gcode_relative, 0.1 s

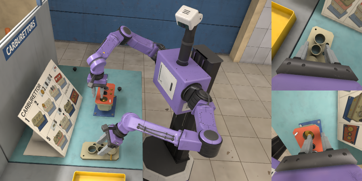R 540 -10 129, -1 1 -100, 92 -39 -1, 32. L 595 263 41, 63 -9 -77, -14 -99 0, 54. Base. Camera 737 890 929, -33 -70 -64, -93 36 8

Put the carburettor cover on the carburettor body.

T1 G91 G1 X-1.9 Y-14.8 Z6.4 A2.1 B-1.2 C-3.9 S59.6
T2 G91 G1 X-0.5 Y-0.3 Z-0.8
